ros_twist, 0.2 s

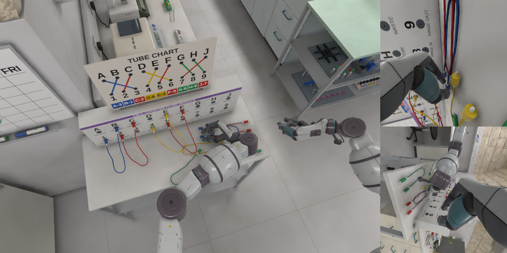R 752 -506 1084, 83 26 -50, -27 96 5, 8, tips 21 38 153, 24 79 155, 9 54 93. L 869 -171 903, 17 85 -50, -98 17 -5, 8, tips 22 -38 153, 23 -78 155, 9 -55 93. Base. Camera 427 47 2002, 42 -13 -90, -29 -96 0

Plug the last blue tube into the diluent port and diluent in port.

right_twist: {linear: {x: 0.000, y: 0.000, z: 0.000}, angular: {x: 0.00, y: 0.00, z: 0.00}}
right_gripper: {position: 0.008}
right_thumb: {thumb_x: 0.000, thumb_y: 0.000, thumb_z: 0.000}
right_index: {index_x: 0.000, index_y: 0.000, index_z: 0.000}
right_middle: {middle_x: 0.000, middle_y: 0.000, middle_z: 0.000}
left_twist: {linear: {x: -0.002, y: 0.000, z: -0.030}, angular: {x: 0.00, y: 0.00, z: 0.00}}
left_gripper: {position: 0.008}
left_thumb: {thumb_x: 0.000, thumb_y: 0.000, thumb_z: 0.000}
left_index: {index_x: 0.000, index_y: 0.000, index_z: 0.000}
left_middle: {middle_x: 0.000, middle_y: 0.000, middle_z: 0.000}
cmd_vel: {linear: {x: 0.000, y: 0.000}, angular: {z: 0.00}}
